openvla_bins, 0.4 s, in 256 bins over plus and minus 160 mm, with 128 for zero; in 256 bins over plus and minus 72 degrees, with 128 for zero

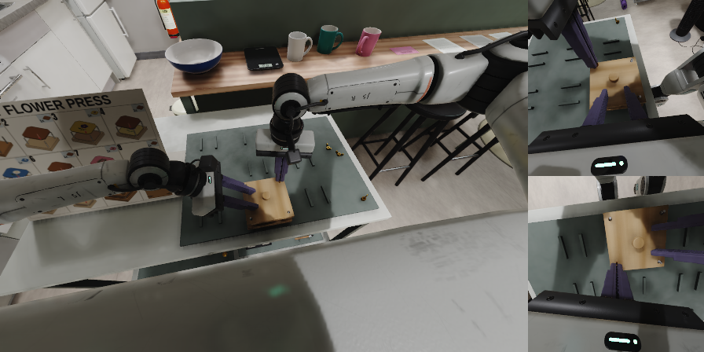R 48 1 529, 1 54 84, -100 -5 4, 2. L -35 64 496, 65 29 70, 19 83 -53, 38. Base. Head -10 57. Camera 528, 0 -54 -84

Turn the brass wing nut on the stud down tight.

128 128 128 128 145 155 6 128 128 128 128 128 128 76 128 128 128 128 128
